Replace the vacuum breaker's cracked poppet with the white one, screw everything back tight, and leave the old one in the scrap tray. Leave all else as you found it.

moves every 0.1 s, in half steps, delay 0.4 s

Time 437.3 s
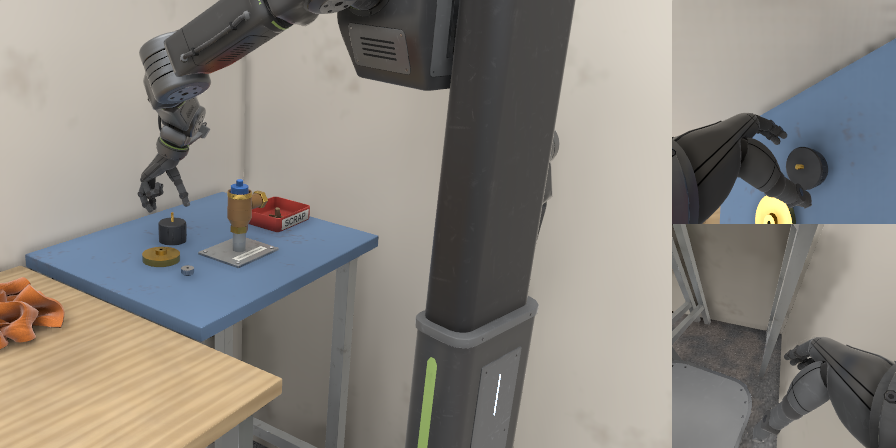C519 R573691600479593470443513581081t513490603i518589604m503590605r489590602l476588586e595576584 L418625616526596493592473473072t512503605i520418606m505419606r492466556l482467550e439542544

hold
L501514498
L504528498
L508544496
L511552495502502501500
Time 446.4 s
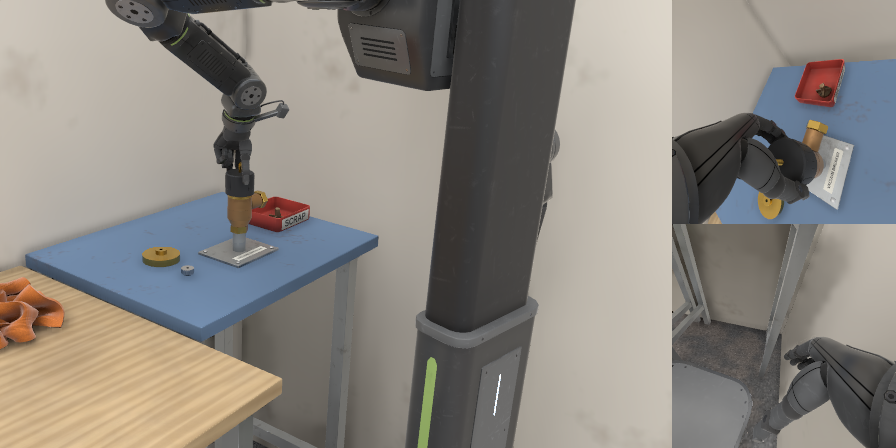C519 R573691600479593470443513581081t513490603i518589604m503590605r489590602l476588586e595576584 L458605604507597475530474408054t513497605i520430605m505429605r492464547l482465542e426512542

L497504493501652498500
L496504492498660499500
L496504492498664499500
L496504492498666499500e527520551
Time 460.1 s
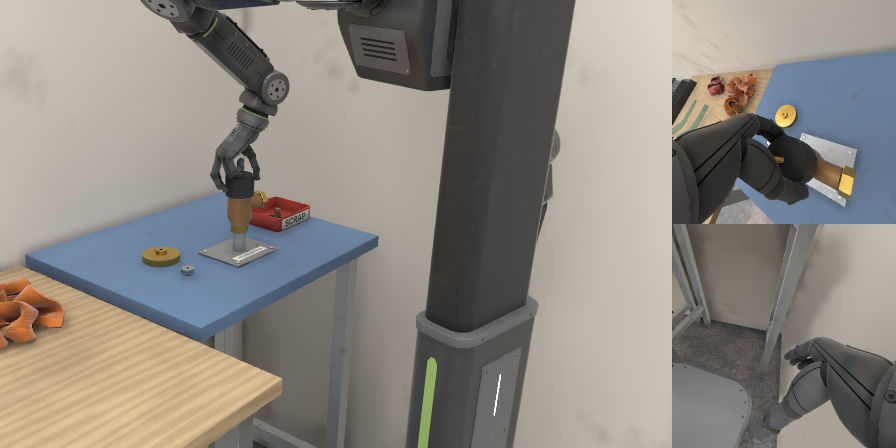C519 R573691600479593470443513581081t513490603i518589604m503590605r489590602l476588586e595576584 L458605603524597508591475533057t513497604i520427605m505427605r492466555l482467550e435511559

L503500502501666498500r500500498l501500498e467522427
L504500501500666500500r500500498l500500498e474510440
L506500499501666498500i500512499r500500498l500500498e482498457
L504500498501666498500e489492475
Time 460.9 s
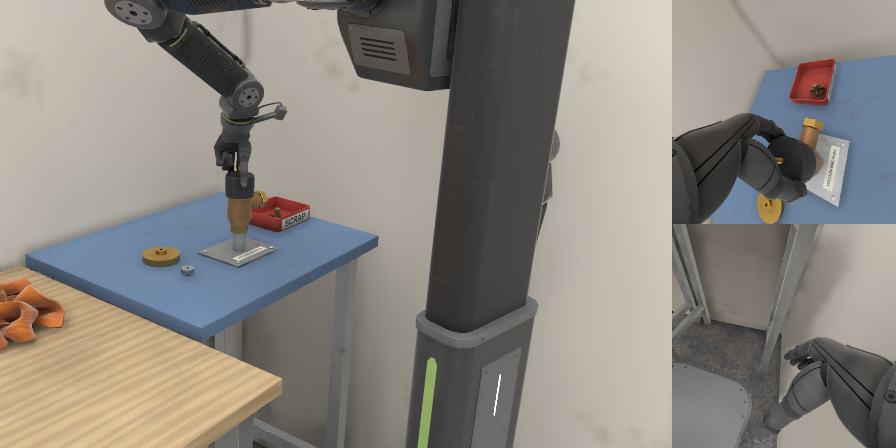C519 R573691600479593470443513581081t513490603i518589604m503590605r489590602l476588586e595576584 L458606603506596473523473407054t512494605i520427605m504427605r492466551l482467545e427513543

L502500494501646498500
L502500494500656497500
L501500491500664497500
L501500491500666497500e526526543
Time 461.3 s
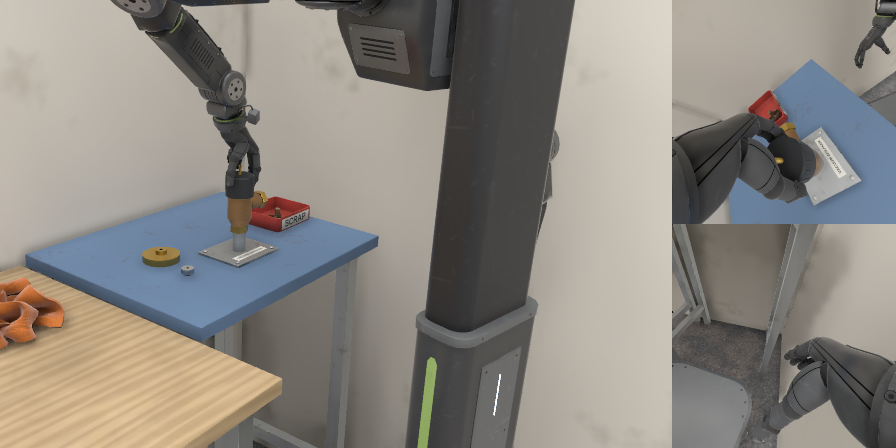C519 R573691600479593470443514581081t513490603i518589604m503590605r489590602l476588586e595576584 L458606603485596477448473419054t512494605i520428605m505427605r492466549l482467544e427509544

L499500492500668497500i498511500m500509499r500499500l500499500e530514554
L499500492501668498500e533498563
L497500493500668500500
L495500494500666500500e533484561
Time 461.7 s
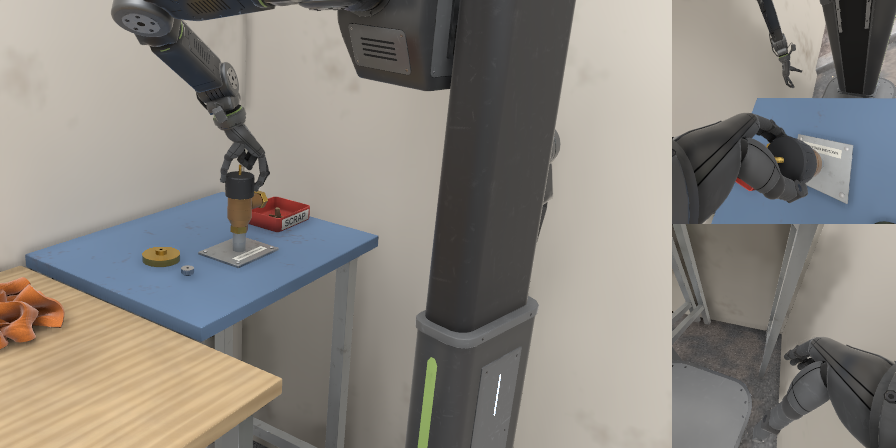C519 R573691600479593470443513581081t513490603i518589604m503590605r489590602l476588586e595576584 L458606603474596495405474482054t513494605i521428605m505427605r492465547l482466543e428516544

L494500495500666500500e530482554
L494500495500666500500e526476546
L494500498500666500500e524474539
L494500498500644500500
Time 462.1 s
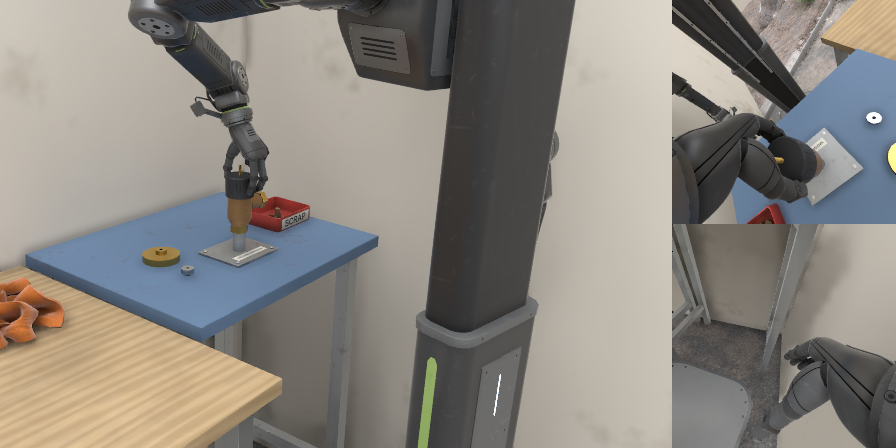C519 R573691600479593470443514581081t513490603i518589604m503590605r489590602l476588586e595576584 L458606603481597517426474563054t513495605i520428605m505428605r492465548l482465543e432518552

L496500499500596500500
L498500499502550501500t498483499r499499499
L500500497502520501500
hold
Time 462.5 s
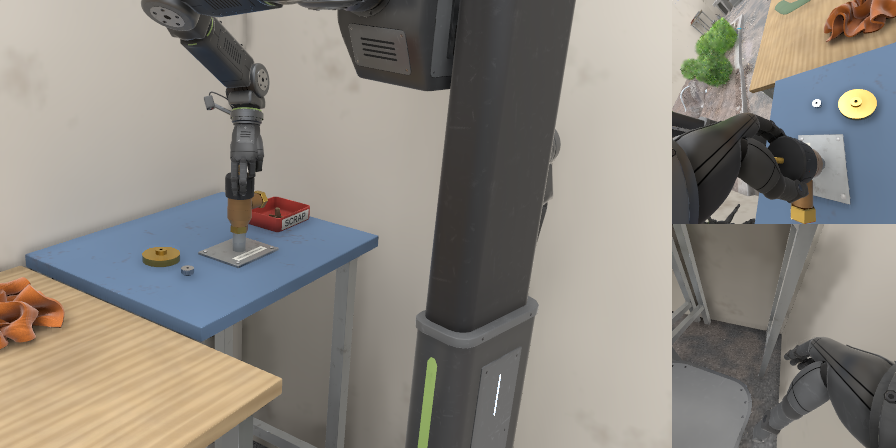C519 R573691600479593470443513581081t513490603i518589604m503590605r489590602l476588586e595576584 L458606603501597525502475597054t514495605i520428606m505428605r492465548l482465543e436515560

hold
hold
L501500498501498498500t499490500i500506500m500504500
L501500498501492498500t500499500i500501500m500501500
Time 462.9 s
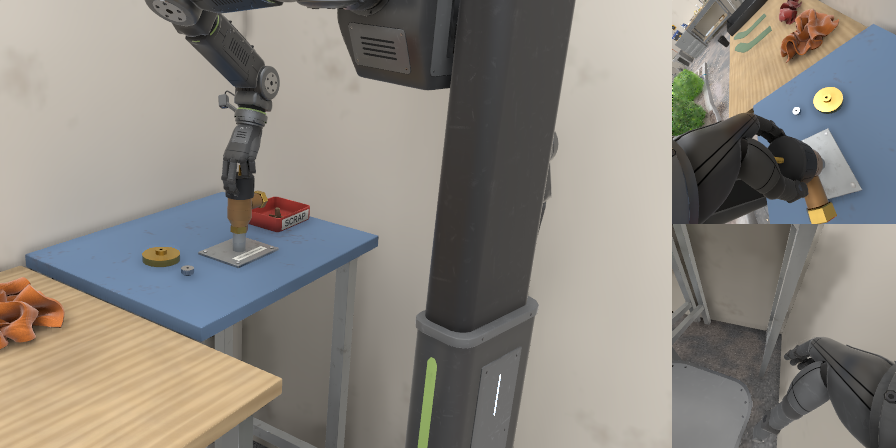C519 R573691600479593470443513581081t513490603i518589604m503590605r489590602l476588586e595576584 L458606603508597524531475592054t513495605i520428606m505428605r491464547l482465543e437513562

L501500498501474498500t500501500i500499500m500499500
L501500498502448501500t500502500i499498500m500499500
L504500498502412501500t500502500i499498500m500498500e494514491
L504498498502384501500t500502500i500498500m500497500
L504500498500364500500t500504500i500496500m500495500r500500501l500500501
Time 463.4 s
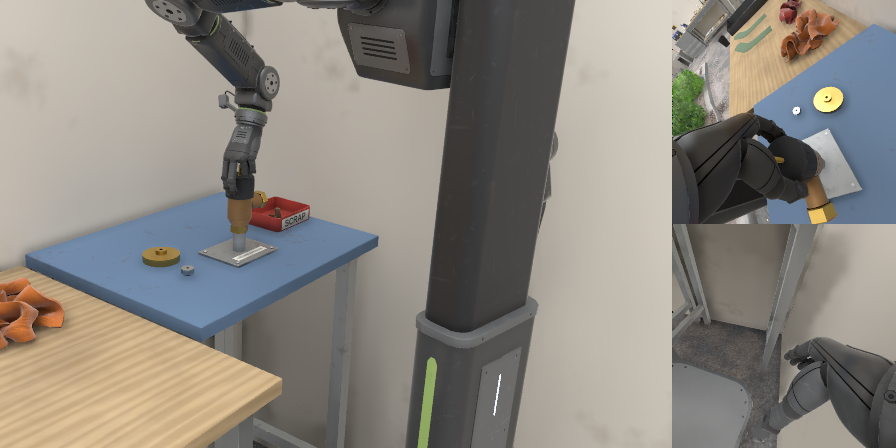C519 R573691600479593470443513581081t513490603i518589604m503590605r489590602l476588586e594576584 L458606603508597524530475592056t513496605i520427606m505427605r491464547l481465543e437513562

L503498500500354500500t500503500r500502505l501502504e481518469
L503500500500350500500r500501504l500501503
L503500502500348500500r501503504l501502504
L503500502500348500500r501502503l500501503e472504453
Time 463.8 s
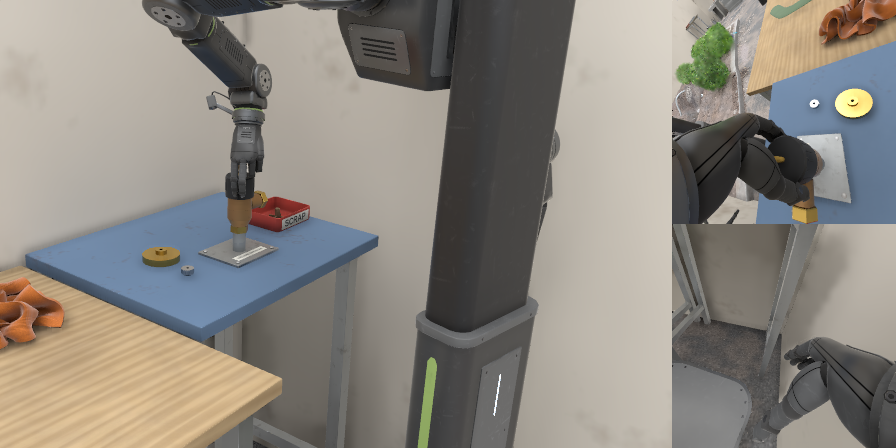C519 R573691600479593470443513581081t513490603i518589604m503590605r489590602l476588586e595576584 L458606603496597526487474596061t513498605i520425606m505424605r491464547l481465543e437515560

L502500504500348500500l501501503
L499498504501350498500r500500502e472486453
L499498504501348498500
L498498503501348498500l500500501
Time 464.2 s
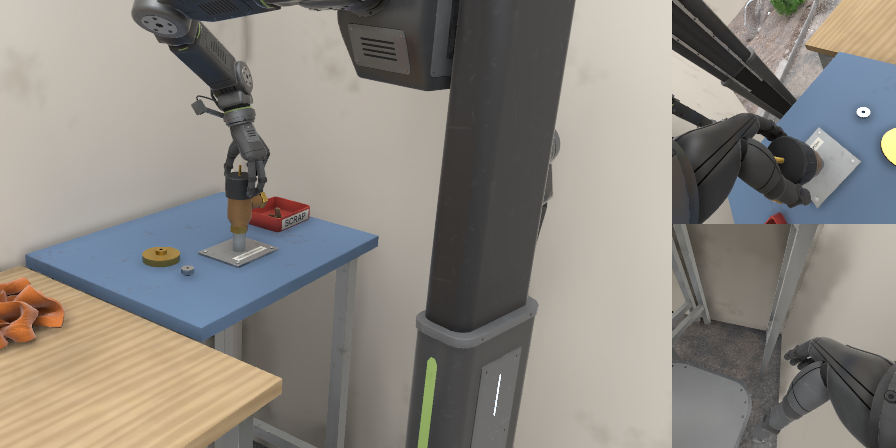C519 R573691600479593470443513581081t513490603i518589604m503590605r489590602l476588586e595576584 L458606603478596515422474557067t513501605i520421606m505421605r492466552l482467547e433517554

L498500503501348498500r500499501e481472469
L496500502501350498500e482490463
L499498502501358498500
L499498502504394498500
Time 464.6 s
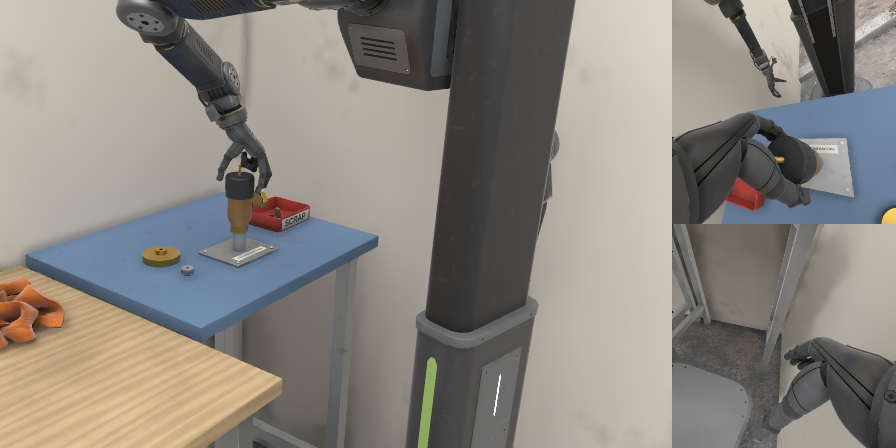C519 R573691600479593470443513581081t513490603i518589604m503590605r489590602l476588586e595576584 L458606603473596494405473483067t513501605i520421606m505421605r492467554l482467550e429516547

L500498503504436498500
hold
hold
L498500499
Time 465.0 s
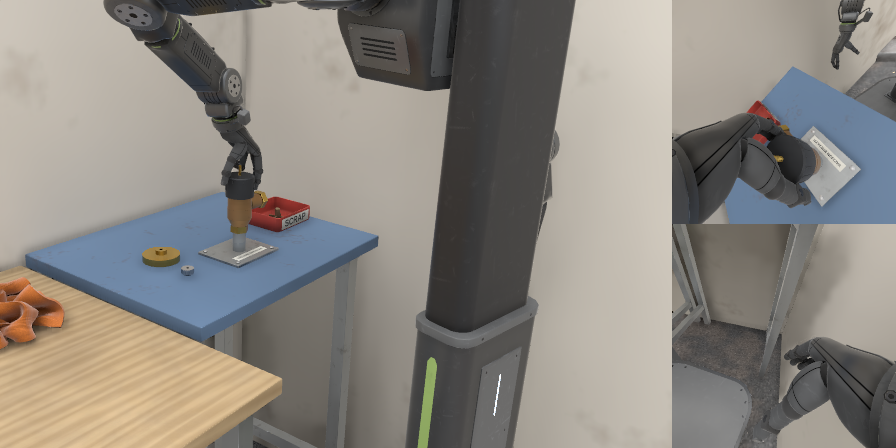C519 R573691600479593470443513581081t513490603i518589604m503590605r489590602l476588586e595576584 L458606603484596477445472421067t513501605i520421606m505421605r492466555l482467550e426514542

hold
hold
hold
hold
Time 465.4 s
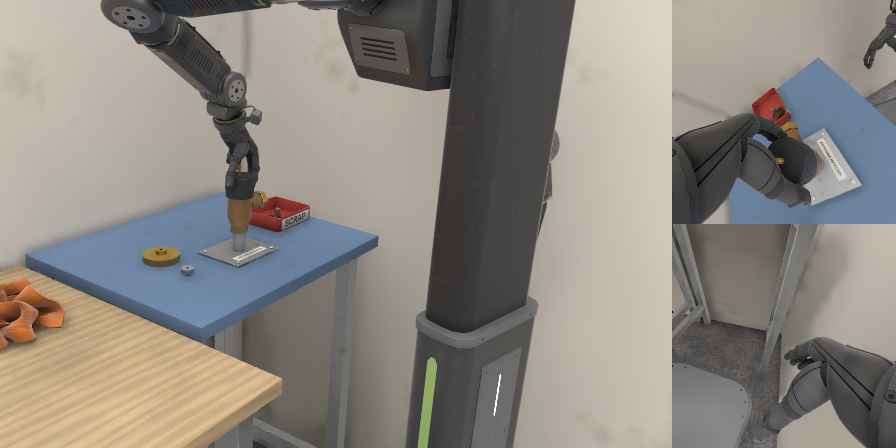C519 R573691600479593470443513581081t513490603i518589604m503590605r489590602l476588586e595576584 L458606603490597476461474412067t513501605i520421606m505421605r492466555l482467550e426514540

L498500496t500495500i500504500m500505500
L498500496500502500500
L498500496500508500500t500495500i500504500m500505500
L500500497500516500500t500495500i500504500m500505500
L500500497500538500500t500495500i500504500m500502500
L501500496500564500500i500501500
L502500494500596500500t500486500i500506500m500507499r500500498l500500498
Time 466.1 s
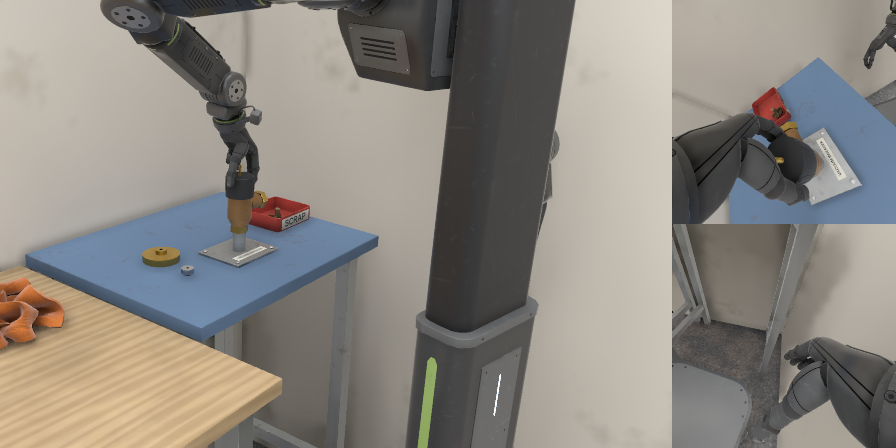C519 R573691600479593470443513581081t513490603i518589604m503590605r489590602l476588586e595576584 L458606603489596476460474412060t513497605i520425606m505425605r492466555l482467550e426514540

L502500494500620500500t500477498i499511500m500512498
L503500492501636498500t500475497i499514500m500514498r500500497l501500498
L503500492500644497500t500475496i499515499m500515497l501499498
L503500492500648497500r500500498e524526542
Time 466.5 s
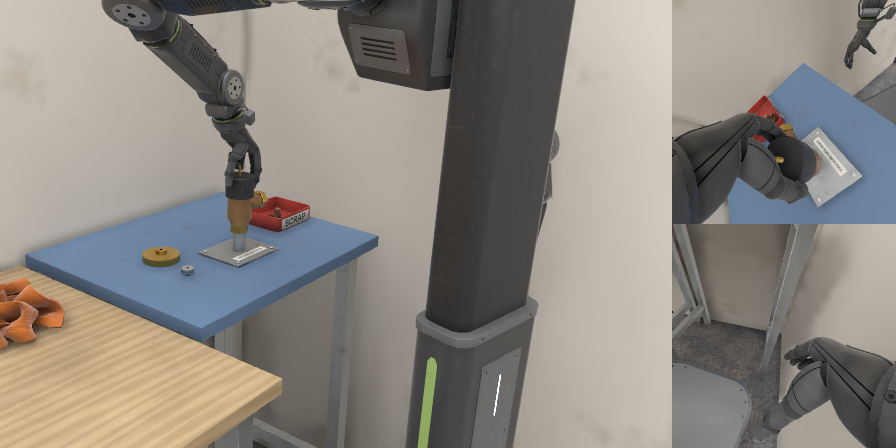C519 R573691600479593470443513581081t513490603i518589604m503590605r489590602l476588586e595576584 L458606603484596479443473423057t514495604i520425605m505426606r492466555l482467550e426513541

L500500493501650498500r500500498l500500498e525512548
L500500493500650500500r499500498l500500498
L499498494500648500500
L497498493500648500500t502474496r500500498l500500498e529496553
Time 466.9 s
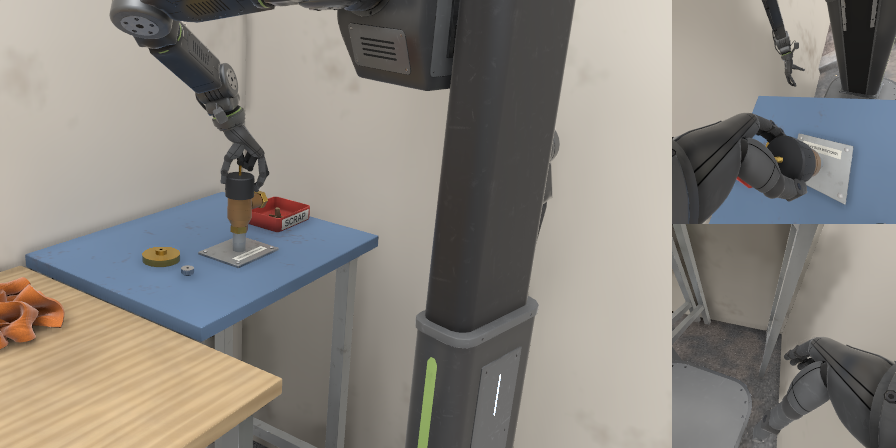C519 R573691600479593470443513581081t513490603i518589604m503590605r489590602l476588586e595576584 L458606603474596494406474478054t513492605i519426605m504426605r492466552l483467547e428517543

L497498493500648500500e529484553
L496498495502648501500e530466558
L495500494502648501500t500474496m501513498r500499499l500499499
L494498495500650503500e522464541
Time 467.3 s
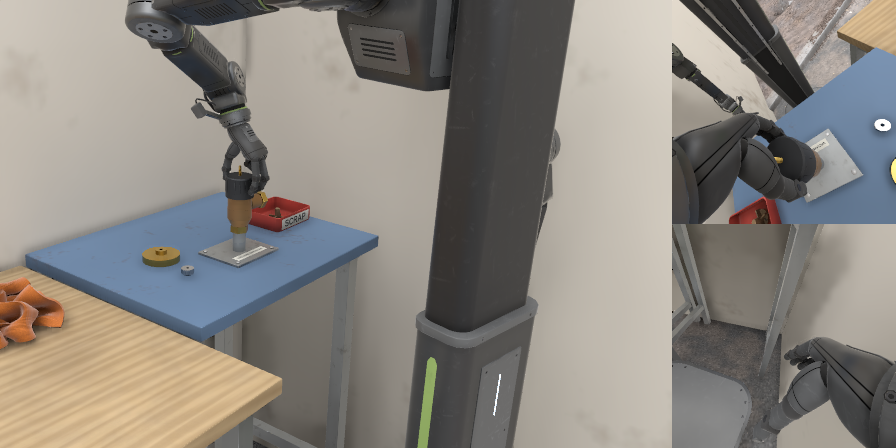C519 R573691600479593470443514581081t513490603i518589604m503590605r489590602l476588586e596576584 L458606603479597514418475551054t513493605i519427605m504427605r492466550l482467545e431519550

L492498494500642503500t495474496e517468532
L492498497500606503500t492474495m502511498r499499499l500499499
L495500496502564501500t487475495
Lt483475495i501513499
